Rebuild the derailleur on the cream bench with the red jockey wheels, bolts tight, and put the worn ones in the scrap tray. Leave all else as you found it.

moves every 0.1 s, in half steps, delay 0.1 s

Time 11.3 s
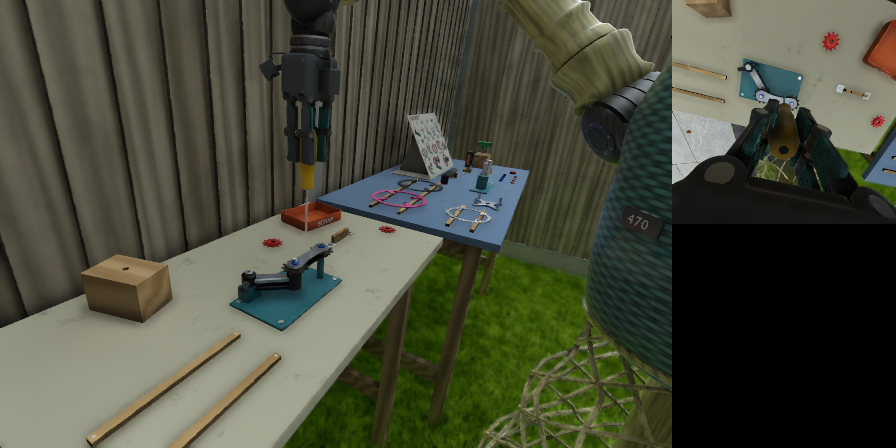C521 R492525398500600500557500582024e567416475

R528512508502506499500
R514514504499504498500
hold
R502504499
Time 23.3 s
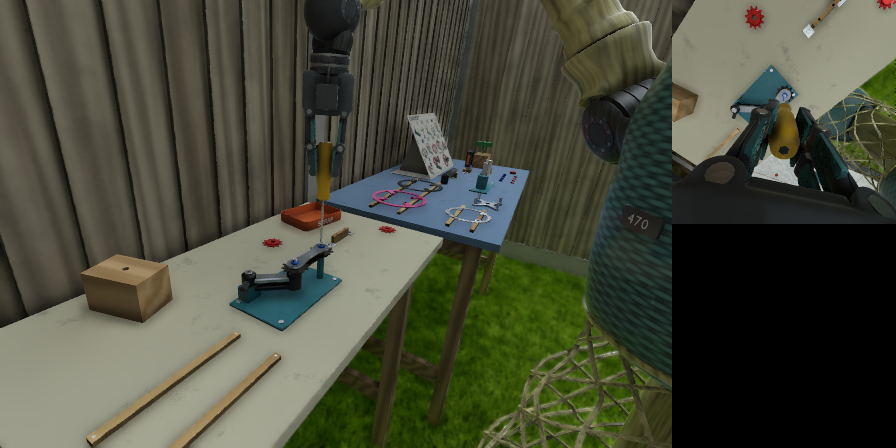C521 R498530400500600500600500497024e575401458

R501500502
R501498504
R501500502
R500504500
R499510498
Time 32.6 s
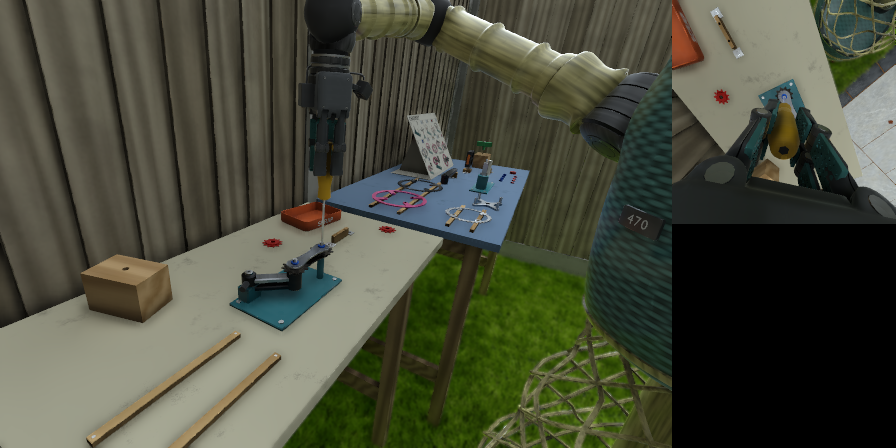C521 R499530401500600499519499402024e560456503

R499502498501602502500
R499500498501602502500e508472491
R502500499500600500500
R500502500500600500500e507472489
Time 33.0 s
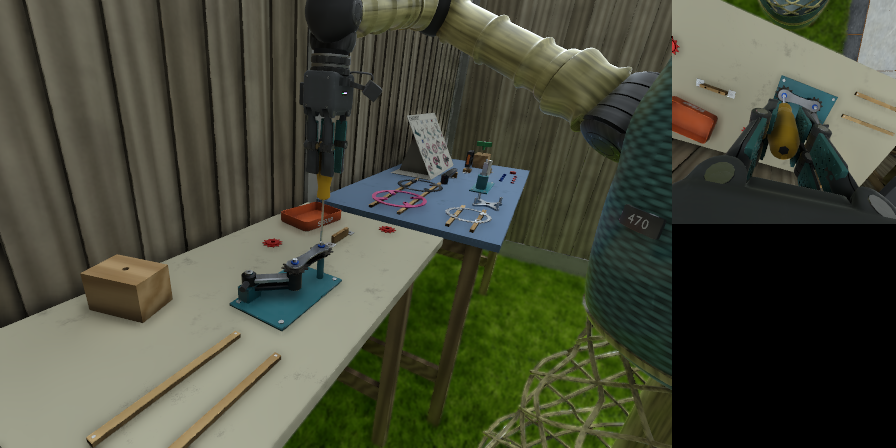C521 R499530400500600500445500416024e561451501

R499500498500602500500
R499500498500602500500e508470485
R501500498500602500500
R501502498500602500500e507468483
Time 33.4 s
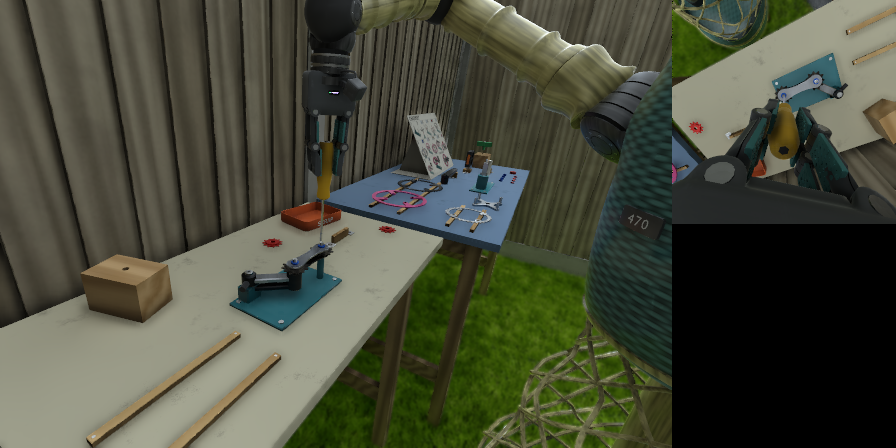C521 R499530401500600500402500479024e563444498

R499500498500604500500
R499500498500606500500e510462478
R500500500500608500500
R500502500500606500500e511460476
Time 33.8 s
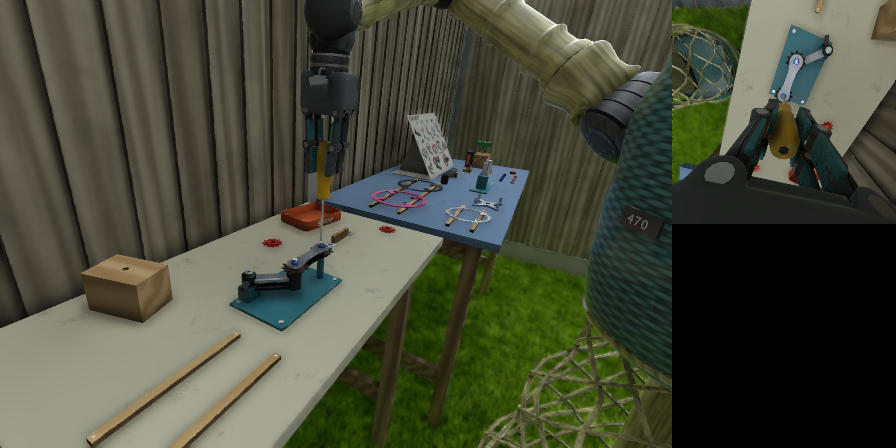C521 R499530400500600500417500556024e565436494

R501500498502606499500e510458472
R499500498502608499500
R499500498500608500500e514452464
R501500498500606500500
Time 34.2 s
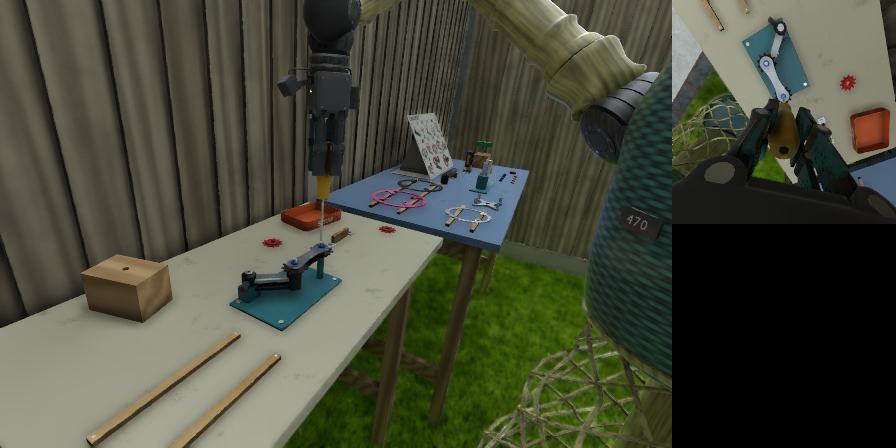C521 R498530400500600500485500599024e567427487

R502502499500606500500e514450458
R499502498500608500500e516450456
R499502498500606500500e515448447
R500500500501602502500e518446442
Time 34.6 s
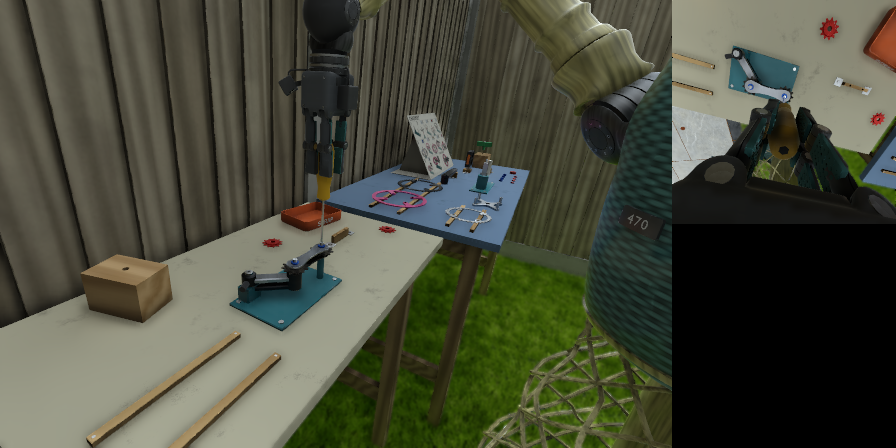C521 R498530400501600500562500578024e570416478

R502500499502596501500
R501502498500582500500e515458445
R499502498500568500500
R500504500500552500500e509476466
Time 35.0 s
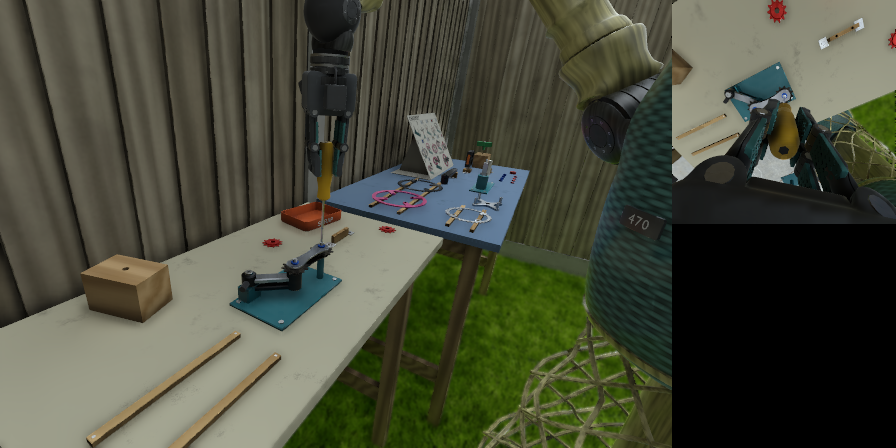C521 R498530400500600500598500521024e573405465

R500502500500536500500
R502506499500520500500
R500510500500508500500
R499510498
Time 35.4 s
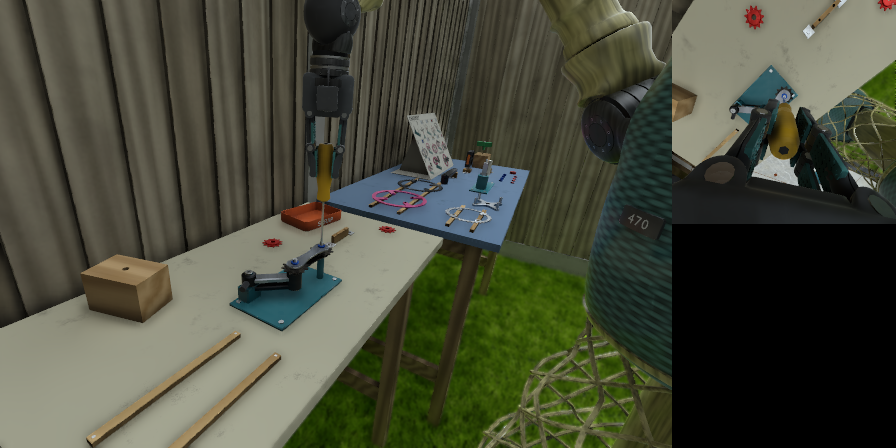C521 R498530400500600500600500497024e574401459

R499508498
hold
hold
R501506498500484500500
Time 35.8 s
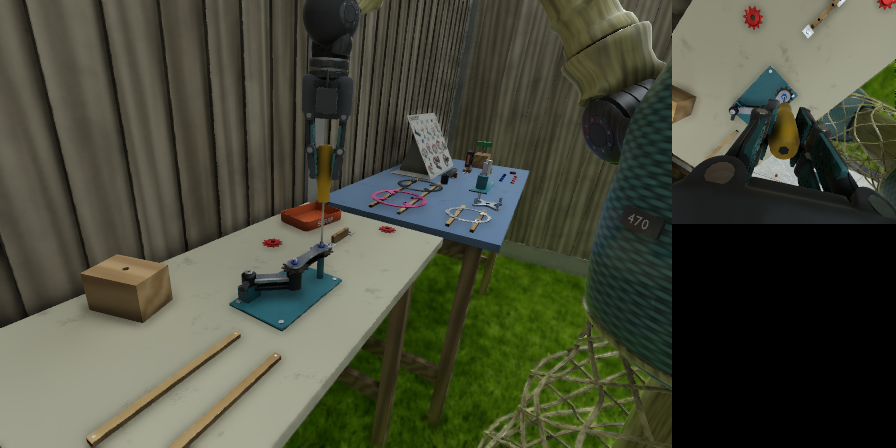C521 R498531400500600500600500497024e574401458

R499506498500464500500e495520533
R502506499498432501500
R500506500498406499500e488552577
R502506499498392499500
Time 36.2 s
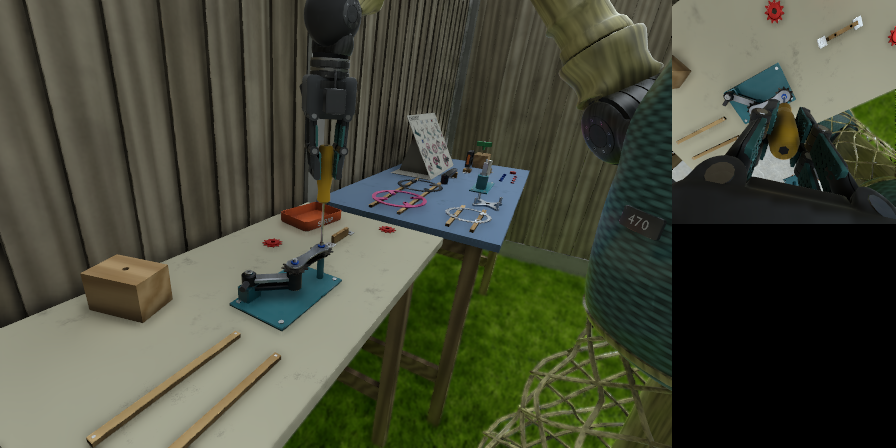C521 R499531400500600501594500534024e573405463

R502506499498390499500e483562576
R501506498498392499500
R502506499498390499500e485562561
R502506499498390499500e487562560
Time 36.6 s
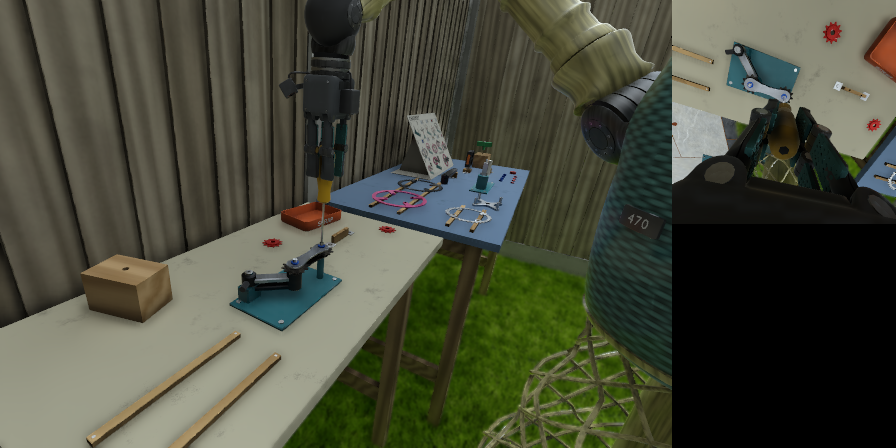C521 R499531400500600501539499592024e569416477

R502506499498392499500e487560554
R502506499498390499500
R502506501498390499500e491552540
R502506501499392498500e491552538
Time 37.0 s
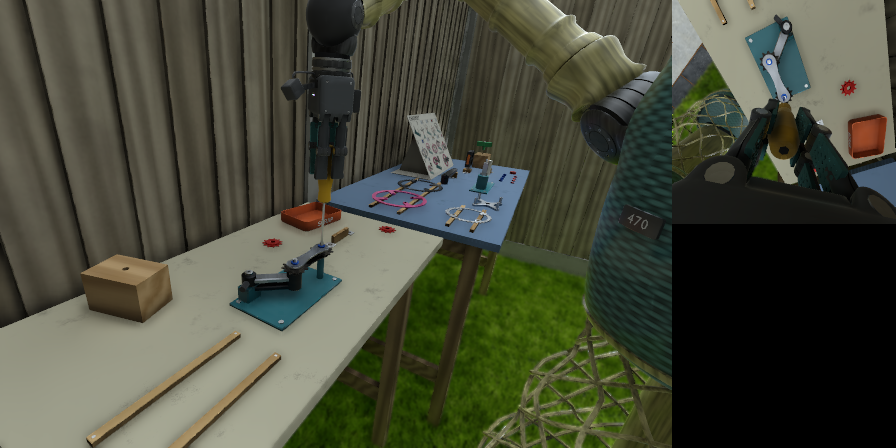C521 R499531400499600501458499591024e566428488

R502506501499392498500
R501506502499394498500e490546530
R502506501499394498500
R501506502499396498500e492540523
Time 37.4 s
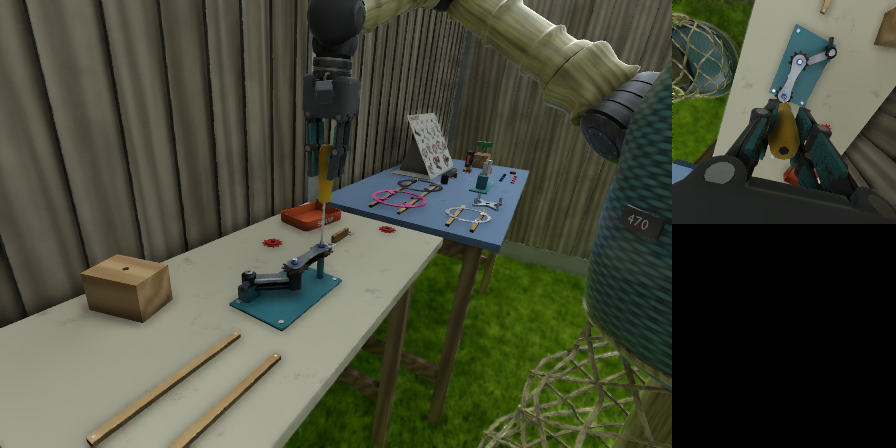C521 R499531400499600501405499532024e564438495

R501506502499396498500
R501506502501396498500e493534519
R500506500501396498500
R500504500501396498500e491532513
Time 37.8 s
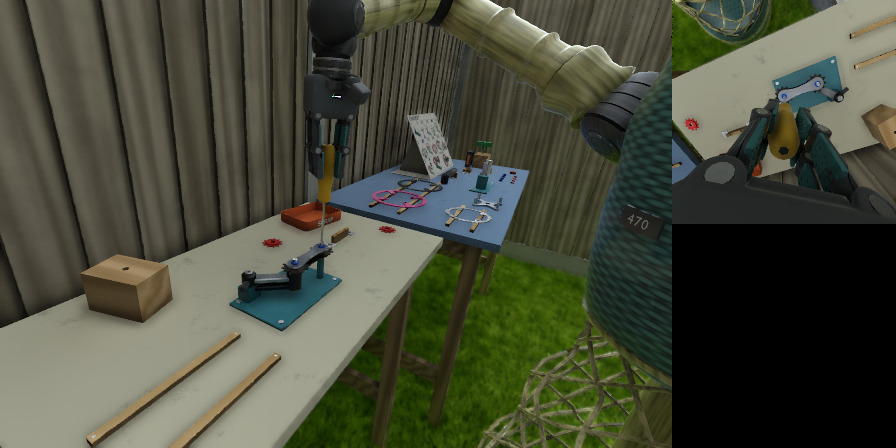C521 R499531400499600500410499456024e563445499

R501504502499396498500
R501504502499396498500
R500504500502396499500e490528509
R499504498502396499500
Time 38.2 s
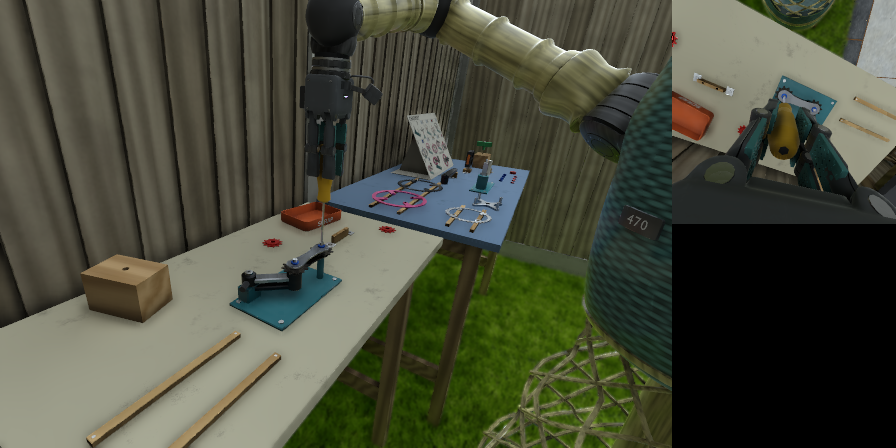C521 R499531401499600499468499405024e562451502

R498504501501396498500
R498504501499408498500e494522506
R500504500500426500500
R500504500500450500500
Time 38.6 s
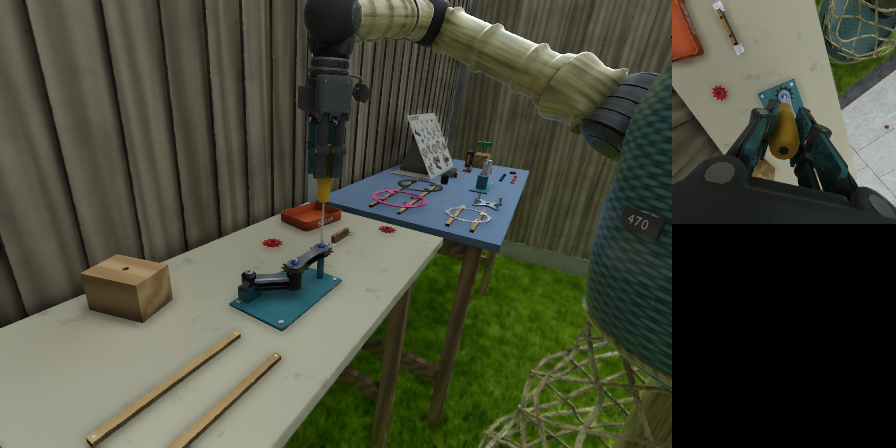C521 R499531400500600499540499408024e560457503

R500504500502478499500
R500504500502494499500
hold
hold
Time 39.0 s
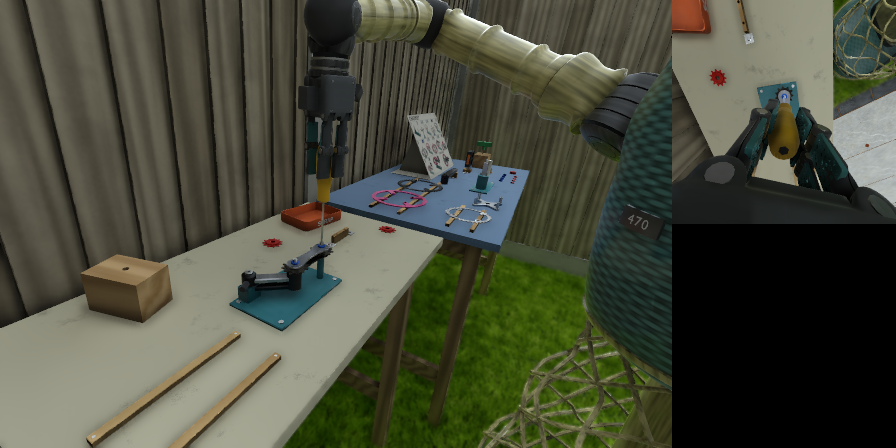C521 R499531400500600500554500416024e559458503

R500498500
R500494500502504499500
R500492500502516499500
R500496500500534500500e502494499
R499498498500562500500
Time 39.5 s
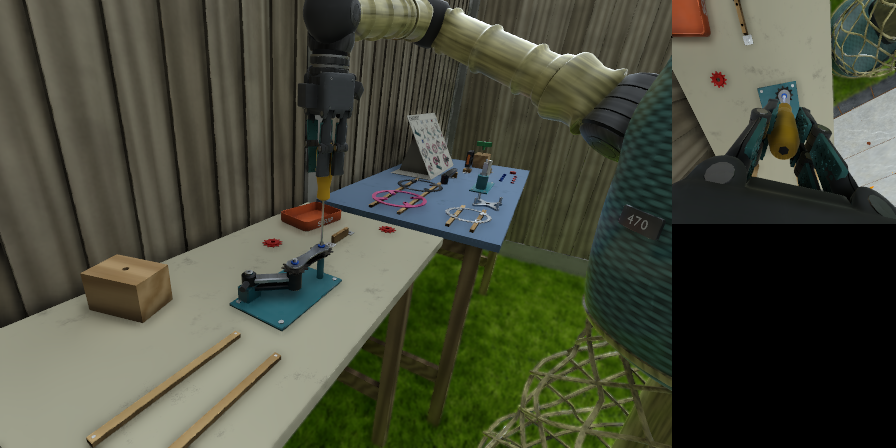C521 R498530400500600500549499413024e560457503

R499500498500588500500e506480494
R501500498501600502500
R502500499501602502500e508474491
R500500500500602500500
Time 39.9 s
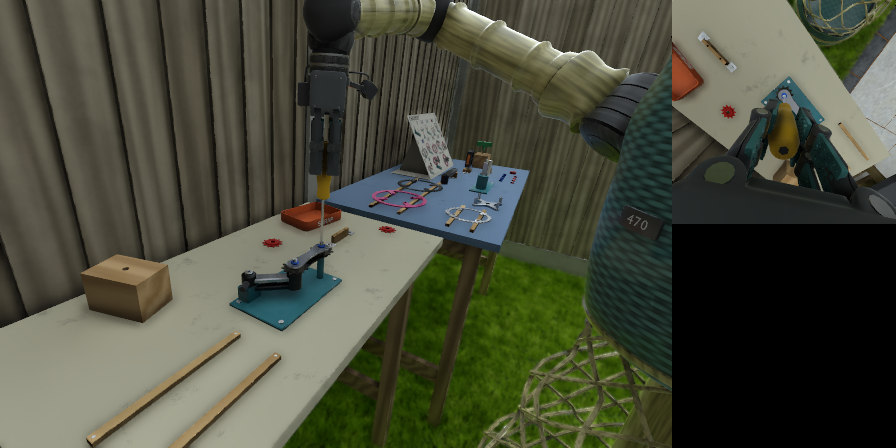C521 R498530400500600500491499400024e561453502

R499502498500602500500e505474488
R499502498500600500500
R501500498500600500500e507470488
R501498498500602500500
